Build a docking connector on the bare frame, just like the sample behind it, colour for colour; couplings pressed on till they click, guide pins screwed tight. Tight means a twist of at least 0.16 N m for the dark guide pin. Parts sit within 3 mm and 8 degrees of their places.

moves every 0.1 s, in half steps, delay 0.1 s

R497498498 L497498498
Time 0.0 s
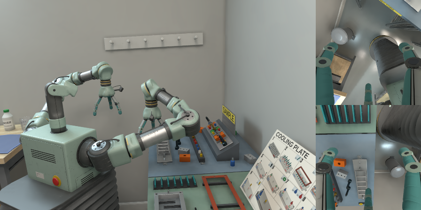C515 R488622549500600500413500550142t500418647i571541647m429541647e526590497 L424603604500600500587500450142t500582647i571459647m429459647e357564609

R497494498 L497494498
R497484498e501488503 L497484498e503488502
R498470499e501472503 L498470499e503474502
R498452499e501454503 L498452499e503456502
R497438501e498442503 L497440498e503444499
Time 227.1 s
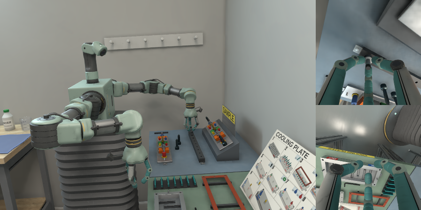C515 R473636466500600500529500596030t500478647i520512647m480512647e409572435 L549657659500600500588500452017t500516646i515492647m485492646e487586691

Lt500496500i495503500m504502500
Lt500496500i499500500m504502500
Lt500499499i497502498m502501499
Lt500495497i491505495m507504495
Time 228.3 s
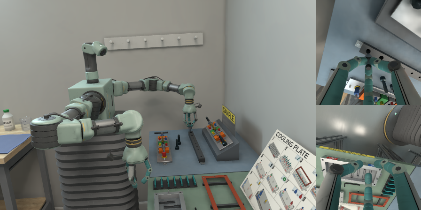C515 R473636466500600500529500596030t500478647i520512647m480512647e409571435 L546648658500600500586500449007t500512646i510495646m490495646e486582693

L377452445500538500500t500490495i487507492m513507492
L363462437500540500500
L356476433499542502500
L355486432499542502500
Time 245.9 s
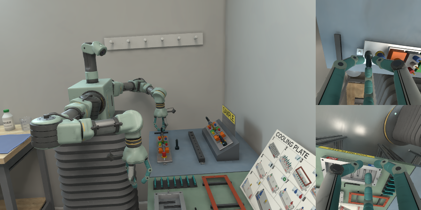C515 R473636466500600500529500596030t500478647i520512647m480512647e409571435 L499653656501600500571499429020t500518646i516491646m484491646e460587714

L497498501499338502500
L497498501499338502500
L497498501500338500500
L497498501500338500500
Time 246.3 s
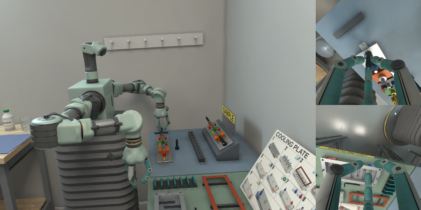C515 R473636466500600500529500596030t500478647i520512647m480512647e409572435 L499653656500600500600500507020t500518646i516491646m484491646e459590714

L497500501500338500500
L497500501498338499500
L497500501498338499500
L499498502498340499500
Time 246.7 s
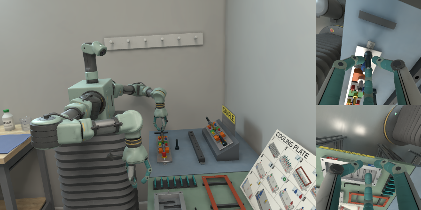C515 R473636466500600500529500596030t500478647i520512647m480512647e409572435 L499653656500600500559500580020t500518646i516491646m484491646e459595713

L499498502500340500500
L497498501499340502500
L498498499499338502500
L498498499498346499500
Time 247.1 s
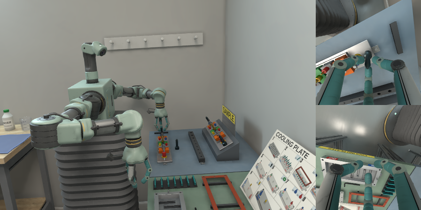C515 R473636466500600500529500596030t500478647i520512647m480512647e409572435 L499653656501600500479500598020t500518646i516491646m484491646e458601712

L497498501500386500500
L497498501500432500500
hold
L499498502
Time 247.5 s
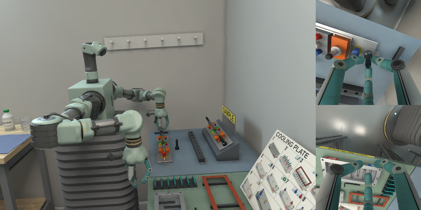C515 R473636466500600500529500596030t500478647i520512647m480512647e409572435 L499653655500600500422500562020t500518646i516491646m484491646e457605711

hold
hold
Lt500496500i497502500m503502500
Lm504502500
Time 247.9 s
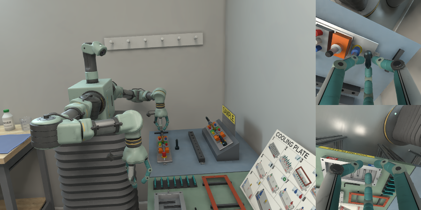C515 R473636466500600500529500596030t500478647i520512647m480512647e409572435 L499653656500600500419500559020t500518646i516491646m484491646e457606711

Lt500495500i497502500m504502500
Lt500495500i497502500m504502500
Lt500495500i496502500m504502500
Lt500499499i499501499m501501499
Lt500493496i491505495m509505495
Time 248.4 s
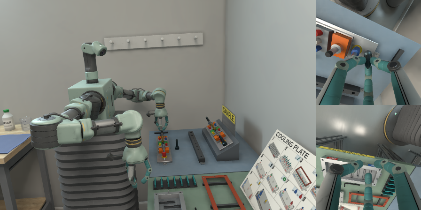C515 R473636466500600500529500596030t500478647i520512647m480512647e409572435 L499653656500600500419500559011t500512647i513492647m489494647e457606711

Lt500487492i484510489m517510489
L499498502500504500500t500483491i479512486m521512486
L497498501500520500500t500484491
L497496501500544500500
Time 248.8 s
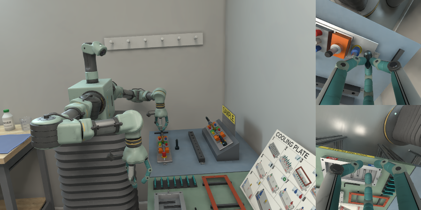C515 R473636466500600500529500596030t500478647i520512647m480512647e409572435 L499653656500600500420500560008t500511646i512493646m490495646e457606711

L497496501500582500500
L497496501500618500500i481512487m520510486
L499496502500644500500
L499496502500656500500
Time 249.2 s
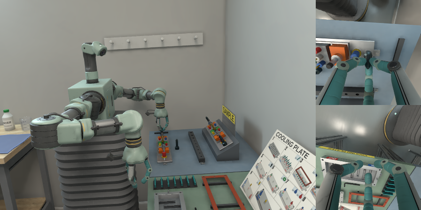C515 R473636466500600500529500596030t500478647i520512647m480512647e409572435 L499653656500600500452500588008t500511646i510492646m489496646e457603711

L499496502500660500500
L497496501501660498500
L497496501501660498500i482514487m521509486
L497496501500662500500
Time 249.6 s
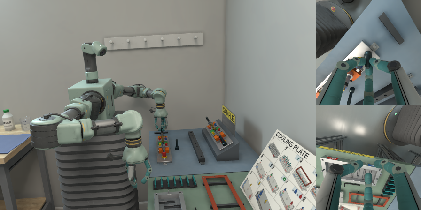C515 R473636466500600500529500596030t500478647i520512647m480512647e409572435 L499653655500600500533500594008t500511646i510492646m489495646e458598713

L497496501500662500500
L496496503500662500500
L496496503500662500500i483514487m522508486
L498496503500662500500
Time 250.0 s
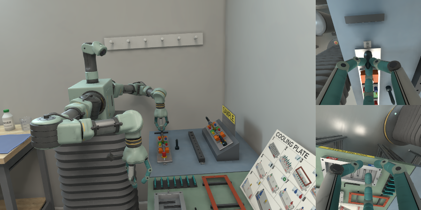C515 R473636466500600500529500596030t500478647i520512647m480512647e409572435 L499653655500600500593500536008t500511646i510492645m489495646e459593713

L498498503501662498500
L498498503501660498500e510464499
L498496503501660498500
L498496503501660498500
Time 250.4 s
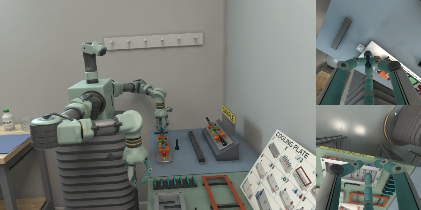C515 R473637466500600500529500596030t500478647i520512647m480512647e409572435 L499653655501600500588499453008t500511646i510493645m489495646e460589714

L498496503502662501500
L498498503500662500500i484514488m523507486
L498496503501662498500
L500496504501662498500
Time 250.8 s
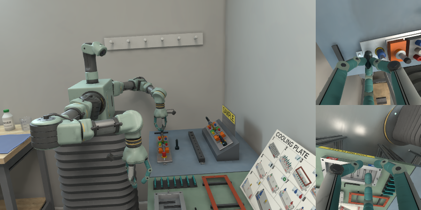C515 R473636466500600500529500596030t500478647i520512647m480512647e409572435 L499653655500600500523500403008t500511646i510493645m489495646e461584714

L500496504501662498500
L501498503503662499500
L501498503501662498500
L501498503501662498500
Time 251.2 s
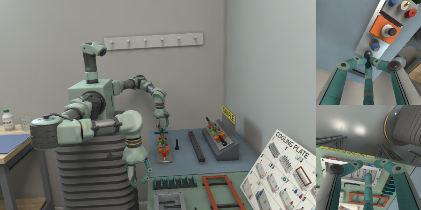C515 R473636466500600500529500596030t500478647i520512647m480512647e409572435 L499653655500600500441500419008t500511646i511493646m490495646e461580714

L501496503500662500500
L501496503502662501500
L501496503503662499500
L499498502501654498500
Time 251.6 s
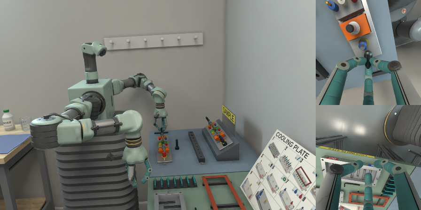C515 R473636466500600500529500596030t500478647i520512647m480512647e409572435 L499653656500600500400500492008t500511646i511493646m490495646e462577713

L499498502501614498500
L499496502500568500500
hold
hold
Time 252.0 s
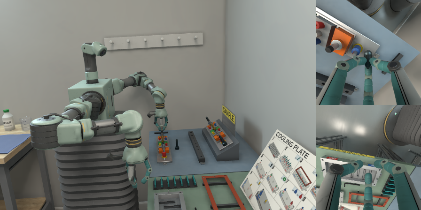C515 R473636466500600500529500596030t500478647i520512647m480512647e409572435 L499653656501600500413500549008t500511646i511493646m490495646e463574713

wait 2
Lt500488494i486511491m516506490
L497496501500496500500t500496498i495504497m506502497
L497496501500480500500t500501500i501500500m499500500
L497496501500456500500t500502500i502499500m498499500e504498497
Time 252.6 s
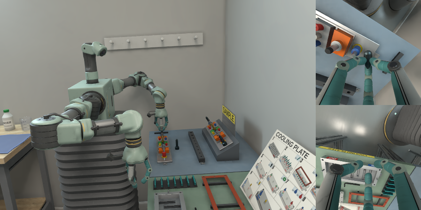C515 R473636466500600500529500596030t500478647i520512647m480512647e409572435 L499653656500600500414500550009t500512646i512493646m490494646e463574713

L497496501500418500500t500503500i502499500m498498500
L499496502498382499500t500503500i502498500m498498500
L499498502498356499500
L499500502498344499500t500502500i501500500m498499500
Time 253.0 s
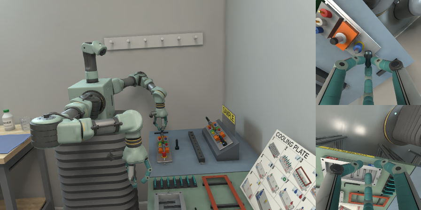C515 R473636466501600500529500596030t500478647i520512647m480512647e409571435 L499653656500600500402500519015t500515646i514492646m487493646e463574713

L497498501500340500500i501500500m498499500
L497498501500340500500t500502500m498499500
L497498501500340500500
L497498501498338499500
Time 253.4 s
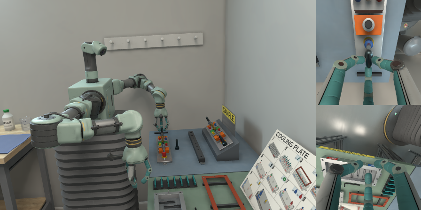C515 R473636466500600500529500596030t500478647i520512647m480512647e409571435 L499653656500600500420500440019t500518646i516491646m485491646e462578713

L497498501498338499500
L497498501498338499500
L497498501498338499500
L499498502500338500500
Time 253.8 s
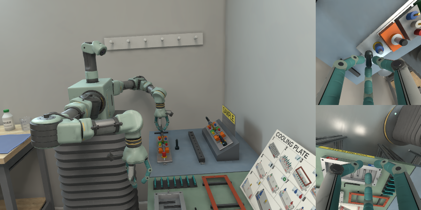C515 R473636466500600500529500596030t500478647i520512647m480512647e409571435 L499653656500600500493500400020t500518646i516491646m484491646e461582714

L497498501500338500500e497522501
L499498502500338500500
L498498499498340499500
L497498501498340499500
